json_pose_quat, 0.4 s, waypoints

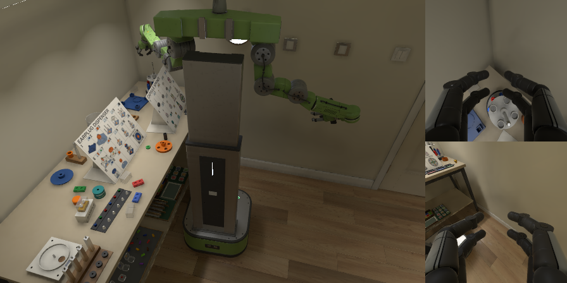R 264 -546 160, 67 51 -54, 60 -80 0, 40, tips 18 -28 147, 18 28 146, -18 28 146, -18 -28 147. L 661 664 297, 48 39 -79, 61 -79 -3, 25, tips 18 21 146, 18 -20 146, -18 -19 146, -18 20 146. Base. Camera -1244 -220 1150, 75 15 -64, 19 -98 -1
{"right": {"position": [0.264, -0.546, 0.160], "rotation": [0.153, -0.831, -0.280, -0.456], "gripper": 0.040, "thumb": [0.018, -0.028, 0.147], "index": [0.018, 0.028, 0.146], "middle": [-0.018, 0.028, 0.146], "ring": [-0.018, -0.028, 0.147]}, "left": {"position": [0.661, 0.664, 0.297], "rotation": [0.116, -0.897, -0.299, -0.305], "gripper": 0.025, "thumb": [0.018, 0.021, 0.146], "index": [0.018, -0.020, 0.146], "middle": [-0.018, -0.019, 0.146], "ring": [-0.018, 0.020, 0.146]}, "base": [0.000, 0.000, 0.000]}

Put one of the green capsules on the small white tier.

{"right": {"index": [0.018, 0.029, 0.146], "ring": [-0.018, -0.028, 0.146]}, "left": {"position": [0.530, 0.711, 0.237], "rotation": [0.094, -0.913, -0.285, -0.275], "gripper": 0.028, "thumb": [0.018, 0.022, 0.147], "index": [0.018, -0.022, 0.146], "middle": [-0.018, -0.022, 0.146], "ring": [-0.018, 0.022, 0.146]}}
